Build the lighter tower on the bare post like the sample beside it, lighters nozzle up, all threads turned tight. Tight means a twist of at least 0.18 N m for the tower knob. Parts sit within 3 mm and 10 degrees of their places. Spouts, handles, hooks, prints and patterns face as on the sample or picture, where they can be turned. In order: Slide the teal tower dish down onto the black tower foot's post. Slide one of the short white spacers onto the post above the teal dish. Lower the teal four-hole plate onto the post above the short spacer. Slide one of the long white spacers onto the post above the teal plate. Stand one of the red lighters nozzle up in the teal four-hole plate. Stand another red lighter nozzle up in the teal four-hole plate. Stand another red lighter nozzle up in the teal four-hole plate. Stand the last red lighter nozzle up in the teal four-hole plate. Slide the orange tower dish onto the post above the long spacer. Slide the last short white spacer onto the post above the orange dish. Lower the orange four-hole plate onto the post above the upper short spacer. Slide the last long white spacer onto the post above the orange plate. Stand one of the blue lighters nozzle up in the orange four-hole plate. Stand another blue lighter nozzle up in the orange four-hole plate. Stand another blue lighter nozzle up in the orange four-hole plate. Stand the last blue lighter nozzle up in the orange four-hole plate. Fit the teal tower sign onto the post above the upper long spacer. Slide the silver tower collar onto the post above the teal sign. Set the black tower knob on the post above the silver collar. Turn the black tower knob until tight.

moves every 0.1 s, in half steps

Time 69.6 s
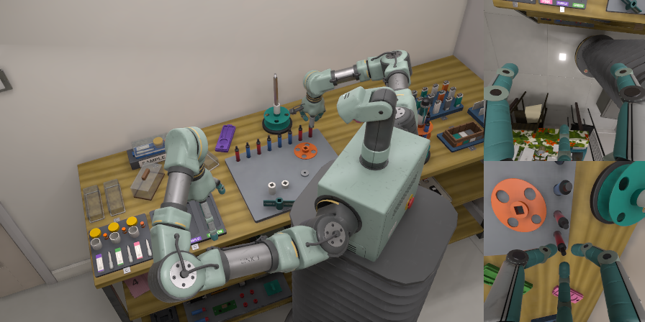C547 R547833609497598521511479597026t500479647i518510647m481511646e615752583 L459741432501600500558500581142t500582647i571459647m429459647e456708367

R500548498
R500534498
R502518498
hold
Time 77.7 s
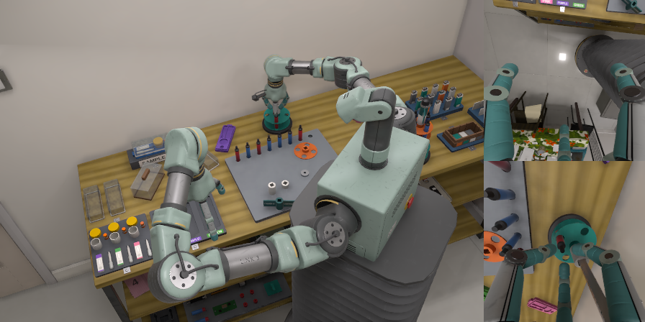C547 R511826624498599515506486599029t500478646i519511646m480512646e575755582 L459741432501600500558500582142t500582647i571459647m429459647e456708366

B500495527
B500493542
B501491555
B501490565
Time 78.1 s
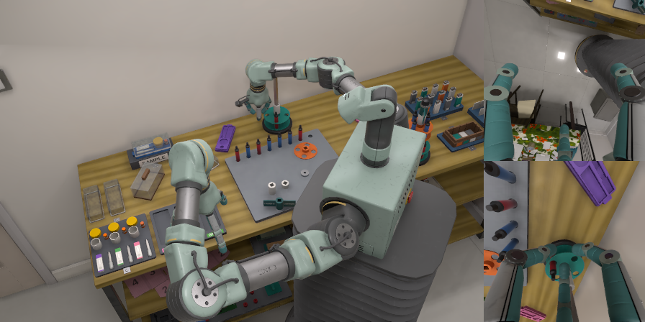C547 R490826617496599514493486599029t500478646i519511646m480512646e562755584 L464741420501600500547500589142t500582647i571459647m429459647e467708356

B501489573
B501488576
B501488576
B501488572
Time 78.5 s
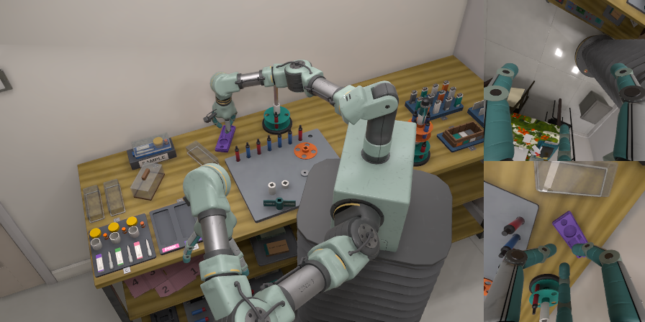C547 R457826599493599513472486595029t500478646i519511646m480512646e534755583 L474741401501600500526500597142t500582647i571459647m429459647e490708340

B501490565
B501491555
B501493543
B500495529
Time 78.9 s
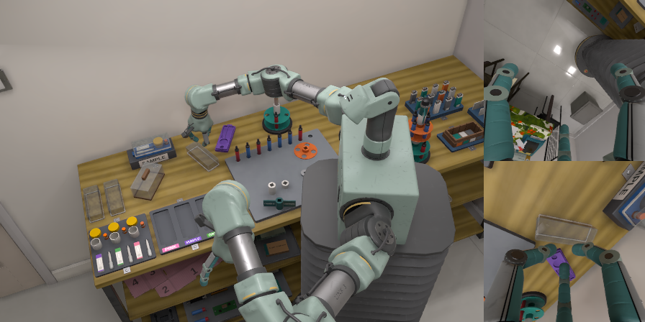C547 R437826584491599512458486590029t500478646i519511646m480512646e514755578 L483741390501600500512500599142t500582647i571459647m429459647e510708332

B500498513
hold
hold
hold
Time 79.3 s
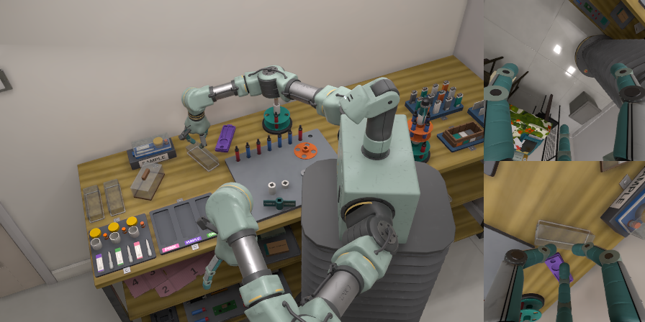C547 R436826582491599512457486589029t500478646i519511646m480512646e511755577 L484741389501600500510500599142t500582647i571459647m429459647e513708331

R530490502496504496500t500501500i499499500m502499500
R558480506494508494500t500503499i496497498m504498499
R593470513491514489500t500501500i499500500m501499500
R611464514489516487500t500504499i494497498m505497498
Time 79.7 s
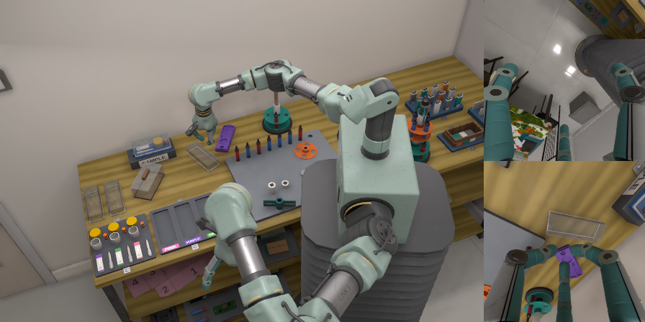C547 R447823584496600509462491592024t500479646i517510646m482510646e517753583 L484742389501600500510500599142t500582647i571459647m429459647e513708331

R625466515487518483500t500499501i501501501m499501501
R627472515487520481500t500503499i496497498m505497498
R629486513487520479500t500498501i503502501m498501501
R629498513487520479500m498501501
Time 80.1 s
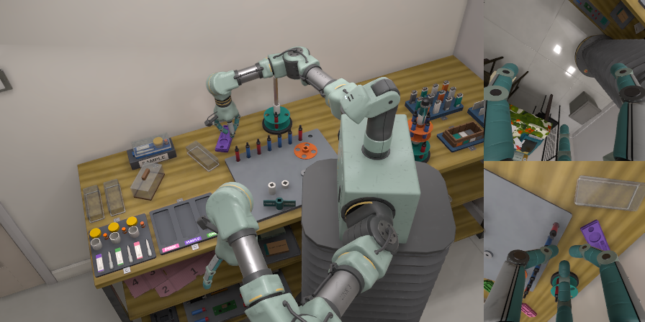C547 R470819587508600501473501596021t500480646i516509645m484509645e533749593 L484741389501600500510500599142t500582647i571459647m429459647e513708331

R627514513487520479500
R619526515489518481500
R597530511491514485500
R570524507495510490500
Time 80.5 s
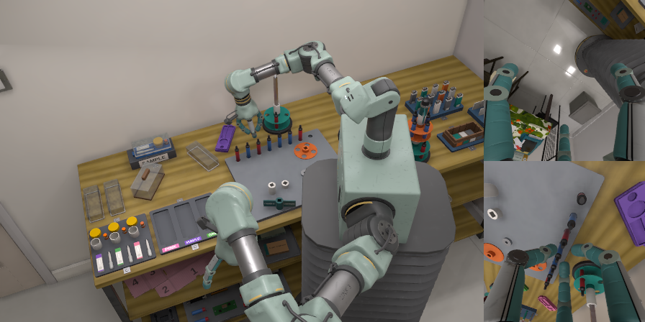C547 R490823589518598493484510598025t500479647i518511646m482510646e547748598 L484741390501600500510500599142t500582647i571459647m429459647e513708331

R538514503496506494500
hold
hold
hold
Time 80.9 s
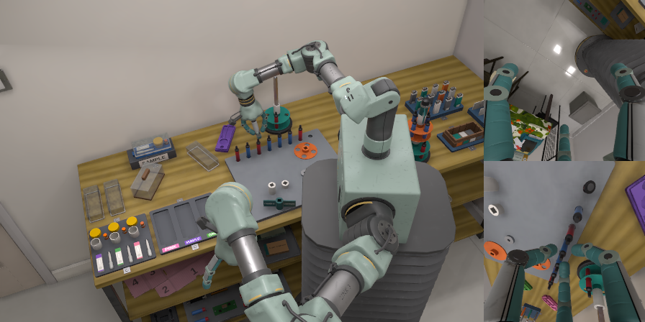C547 R493825589520598492486511598026t500479647i518511646m482510646e550748599 L484741390501600500510500599142t500582647i571459647m429459647e513708331

hold
hold
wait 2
R500496498
hold
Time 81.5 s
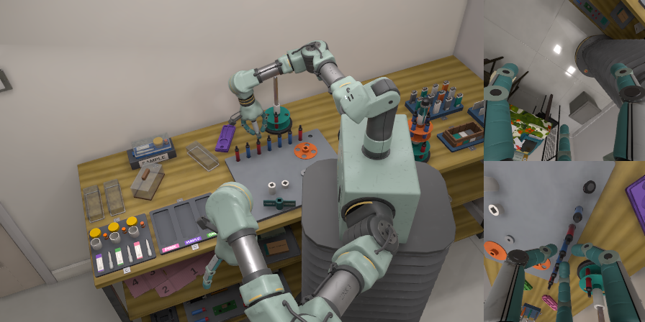C547 R493825589520598492486511598026t500479647i518511646m482510646e550748599 L484741390501600500510500599142t500582647i571459647m429459647e513708331

hold
hold
R502520498
R500544498
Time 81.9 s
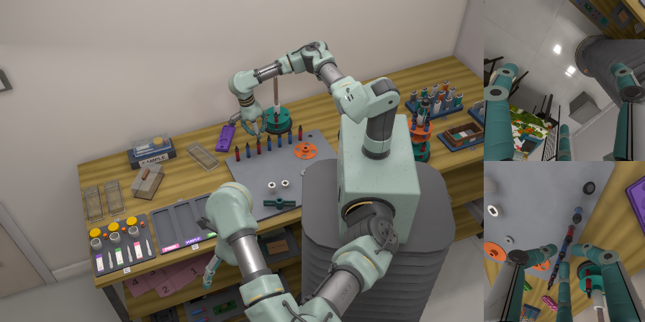C547 R493825589520598492486511598026t500479647i518511646m482510646e550748599 L484741390501600500510500599142t500582647i571459647m429459647e513708331

R500562496500500498500
R498560498
R500548498
R502536498
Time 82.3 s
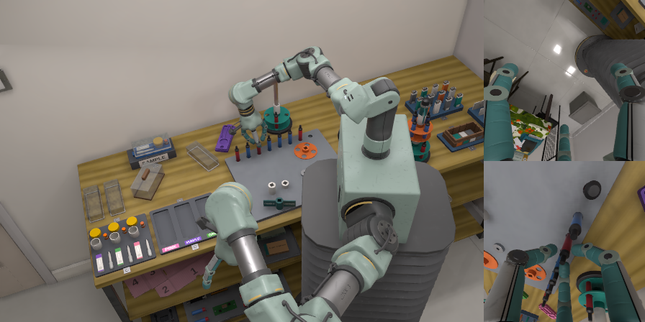C547 R493837589521597492486511598026t500479647i518511646m482510646e546753597 L484741390501600500510500599142t500582647i571459647m429459647e513708331

R502518498
hold
R502498498
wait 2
Rt500505500i497498500m504498500
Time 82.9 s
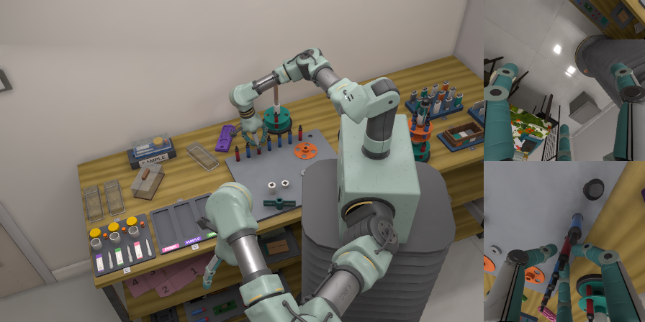C547 R493839589521598492486511598026t500479647i518511646m482510646e546754597 L484741390501600500510500599142t500582647i571459647m429459647e513708331

hold
Rt500505500i497498500m504498500
Rt500504500i496498500m503498500
Rt500502499i498499499m503498499
